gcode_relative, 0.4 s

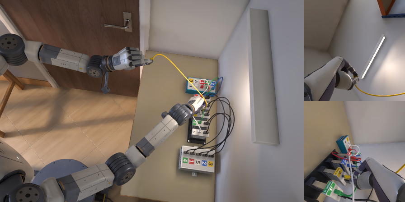R 776 -469 956, 28 -60 -75, 90 43 -1, 0, tips 16 40 125, 17 52 126, 7 44 65, -10 42 58, -22 41 53. L 686 -203 1248, 73 -67 -15, 15 36 -92, 0, tips 16 -40 124, 16 -59 125, 7 -45 63, -10 -43 56, -22 -41 51. Base. Camera 276 -483 2000, 35 21 -91, 60 -80 4

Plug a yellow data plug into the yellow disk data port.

T1 G91 G1 X-1.6 Y1.5 Z-1.9 A-0.5 B-2.2 C1.5 S0.0
T2 G91 G1 X0.0 Y0.0 Z0.0 A0.0 B0.0 C0.0 S0.6
